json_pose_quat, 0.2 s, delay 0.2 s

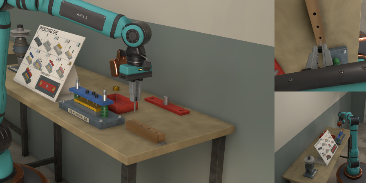R 319 -569 122, 0 0 -100, -99 14 0, 12. Base. Camera -795 -1626 590, 70 66 -28, 69 -72 3
{"arm": {"position": [0.319, -0.569, 0.122], "rotation": [0.000, -0.657, 0.754, -0.001], "gripper": 0.012}, "base": [0.000, 0.000, 0.000]}

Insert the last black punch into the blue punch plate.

{"arm": {"position": [0.318, -0.496, 0.187], "rotation": [0.000, -0.657, 0.754, 0.000], "gripper": 0.000}}
